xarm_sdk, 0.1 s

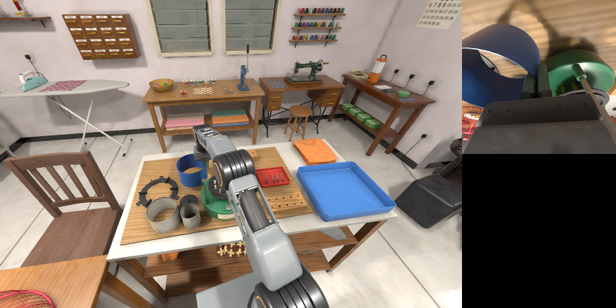R 675 59 131, 0 0 -100, -16 -99 0, 4. Base. Camera 21 140 744, 73 -24 -64, -31 -95 0
arm.set_servo_cartesian([675.0, 59.0, 130.8, -179.7, 0.0, -8.9])
arm.set_gripper_position(34)
base.move(0.0, 0.0, 0.0)

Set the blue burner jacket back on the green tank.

arm.set_servo_cartesian([675.1, 59.0, 142.2, -179.5, -0.1, -9.0])
arm.set_gripper_position(0)
